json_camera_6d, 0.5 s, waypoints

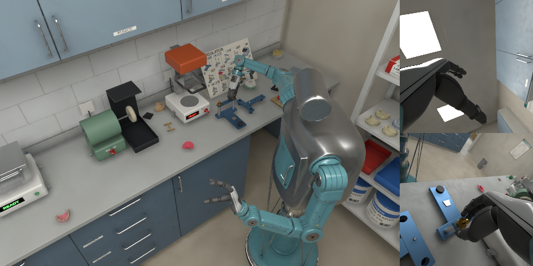R 212 -231 1968, 4 72 70, -54 60 -59, 29, tips 15 24 124, 24 69 125, 6 69 125. L 37 226 1194, -98 -12 -15, -19 78 60, 96, tips 15 12 123, 21 -106 124, 4 -106 125. Base. Camera 2232, -3 -72 -70
{"right": {"position": [0.212, -0.231, 1.968], "rotation": [0.842, 0.354, -0.407, -0.538, 0.602, -0.590], "gripper": 0.029, "thumb": [0.015, 0.024, 0.124], "index": [0.024, 0.069, 0.125], "middle": [0.006, 0.069, 0.125]}, "left": {"position": [0.037, 0.226, 1.194], "rotation": [-0.045, -0.621, 0.783, -0.187, 0.775, 0.604], "gripper": 0.096, "thumb": [0.015, 0.012, 0.123], "index": [0.021, -0.106, 0.124], "middle": [0.004, -0.106, 0.125]}, "base": [0.000, 0.000, 0.000]}

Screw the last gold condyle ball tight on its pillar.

{"right": {"position": [0.212, -0.231, 1.968], "rotation": [0.841, 0.355, -0.409, -0.540, 0.603, -0.587], "gripper": 0.019, "thumb": [0.015, 0.028, 0.124], "index": [0.024, 0.062, 0.125], "middle": [0.006, 0.063, 0.125]}, "left": {"position": [0.037, 0.226, 1.193], "rotation": [-0.045, -0.620, 0.783, -0.187, 0.775, 0.603], "gripper": 0.096, "thumb": [0.015, 0.012, 0.123], "index": [0.021, -0.106, 0.124], "middle": [0.004, -0.106, 0.125]}, "base": [0.000, 0.000, 0.000]}
